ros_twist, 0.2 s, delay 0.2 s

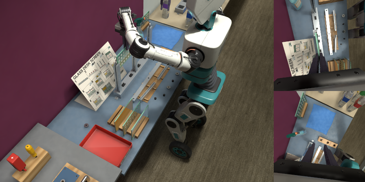R 440 -291 1118, 0 0 -100, -97 -25 0, 39. L 493 188 1074, 1 1 -100, -100 1 -1, 6. Base. Camera -170 1227 2108, 31 -56 -77, -87 -48 -1

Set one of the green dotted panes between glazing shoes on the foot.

right_twist: {linear: {x: 0.000, y: 0.000, z: 0.000}, angular: {x: 0.00, y: 0.00, z: 0.00}}
right_gripper: {position: 0.039}
left_twist: {linear: {x: 0.003, y: 0.000, z: -0.162}, angular: {x: 0.00, y: 0.00, z: 0.00}}
left_gripper: {position: 0.000}
cmd_vel: {linear: {x: 0.000, y: 0.000}, angular: {z: 0.00}}
